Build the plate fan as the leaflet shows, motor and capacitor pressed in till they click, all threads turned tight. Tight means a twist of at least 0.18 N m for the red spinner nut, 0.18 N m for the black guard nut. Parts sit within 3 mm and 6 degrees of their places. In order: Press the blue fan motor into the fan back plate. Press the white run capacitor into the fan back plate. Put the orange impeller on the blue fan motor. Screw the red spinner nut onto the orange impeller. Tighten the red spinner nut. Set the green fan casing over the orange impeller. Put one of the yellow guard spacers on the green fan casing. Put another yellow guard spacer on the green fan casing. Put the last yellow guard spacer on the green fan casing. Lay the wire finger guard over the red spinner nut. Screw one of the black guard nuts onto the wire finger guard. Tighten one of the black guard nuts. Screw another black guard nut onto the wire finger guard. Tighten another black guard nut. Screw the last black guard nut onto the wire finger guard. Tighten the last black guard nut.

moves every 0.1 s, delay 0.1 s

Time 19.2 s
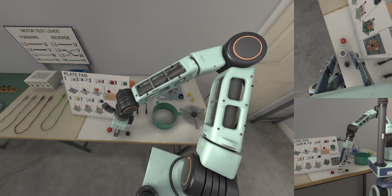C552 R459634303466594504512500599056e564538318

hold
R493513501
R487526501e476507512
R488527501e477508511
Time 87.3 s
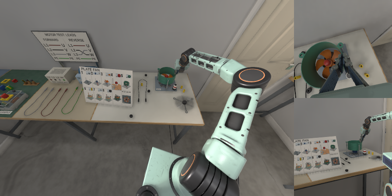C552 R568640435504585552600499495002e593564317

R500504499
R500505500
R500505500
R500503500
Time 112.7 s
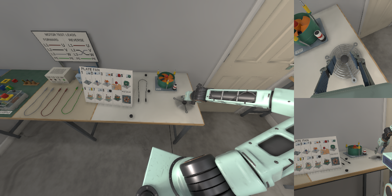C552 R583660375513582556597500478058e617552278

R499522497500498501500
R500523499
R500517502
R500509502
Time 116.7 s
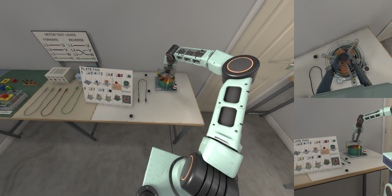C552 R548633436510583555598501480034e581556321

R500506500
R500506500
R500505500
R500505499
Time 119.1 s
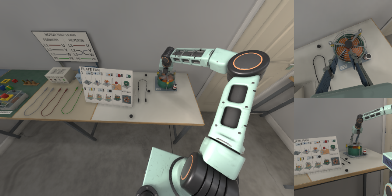C552 R535634421507586550599501485044e581550318

R461512453489493501500
R459513453488493501500e493498503
R459514453487493501500e492503506
R460515453487492501500e489505508
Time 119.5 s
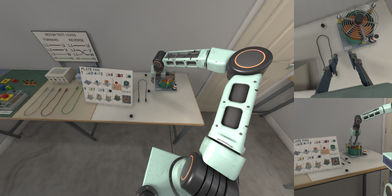C552 R518639401501593537600500495044e579548318

R459515453488492500500e487506510
R460515454488492499500
R461516454488492499500
R462517455489493499500e480510513
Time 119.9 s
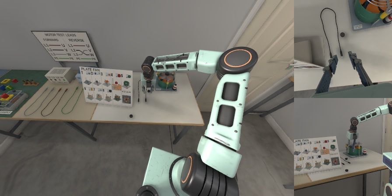C552 R500646380499598519600500507044e573549322

R461517454489493499500e478513514
R461517455490493499500e475512513
R461518454491494499500e472511512
R463518456494496499500e471510511
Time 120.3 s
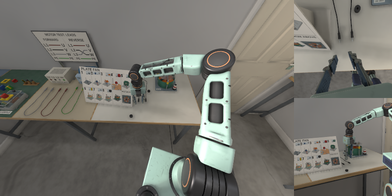C552 R483654360499600504598500518044e563553328

R466517460496498500500e472508509
R474515469e478506506
R482511480e484506504
R491506490
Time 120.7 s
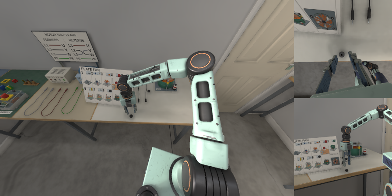C552 R469661344500600500598500521044e551557331

hold
hold
R500500500500500500500
R500500500
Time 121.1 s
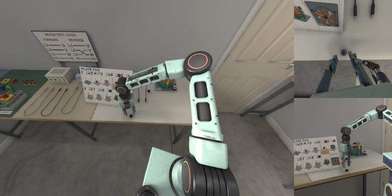C552 R468662343500600499598501521044e548558332

R500501501
R502510502
R502520503
R501521502
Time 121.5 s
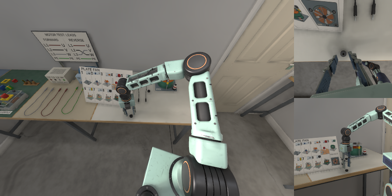C552 R468665343500600499598500520044e548559332

R500516501
R500509500
hold
hold
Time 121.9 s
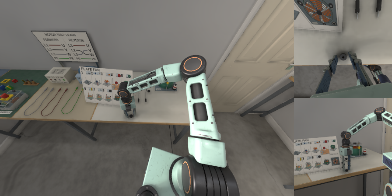C552 R468671344500600499598500521044e547562334

R500499500501500500471
hold
hold
hold
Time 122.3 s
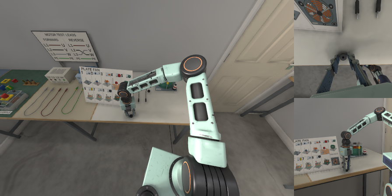C552 R468671344500600500598500521027e547562333

hold
hold
hold
hold
R504487503
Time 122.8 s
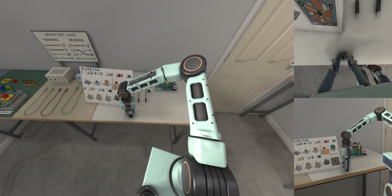C552 R468671344500600500598500521025e547562333

R509475508e513489495
R520471517e522488493
R529474527499501500500e527490492
R537476534499502500500e531492491
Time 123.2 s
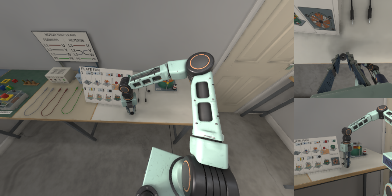C552 R473662348500600501598500521025e552558331

R541478537500502499500e530495491
R542479538500502499500
R542481538
R542482538500502500500
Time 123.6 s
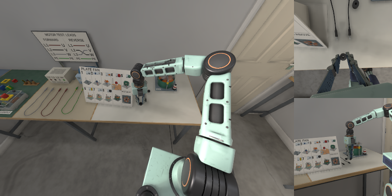C552 R490652363500600499598500518025e566555327

R542483538501502500500
R543484539501502499500e516504495
R542485539500502499500
R542486539500502500500
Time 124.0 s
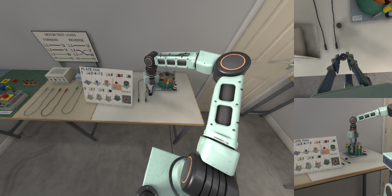C552 R509644380500600500599500515025e574555324

R543486539501502500500
R543486539501502499500
R543487539501502499500e496510507
R541489538e493514509
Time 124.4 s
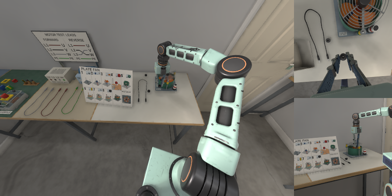C552 R528638397500600499599501512025e576558325

R539491535e489514511
R530494528
R519497519
R510500510
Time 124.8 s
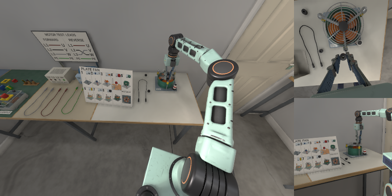C552 R545633412499600499599501511025e572564328

hold
hold
hold
hold
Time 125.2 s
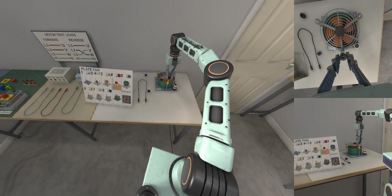C552 R547633414500600500599500511025e570565329

R499502500
R498504501
R498505501
R499505500
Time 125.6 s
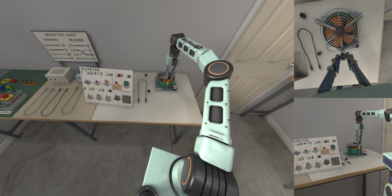C552 R547634414500600500599500511025e570565330

R499506500
R500506500
R500506500
R500506500
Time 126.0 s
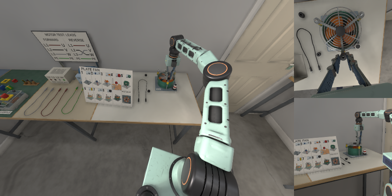C552 R547636415500600500599500511025e570566330

R500505500
R500505500
R499504500
R499504500
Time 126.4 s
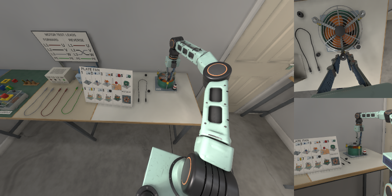C552 R547639415500600500599500511025e571567330

hold
hold
R499504500499524500500
R499504500499548500500e499501500
R499504499499557500500
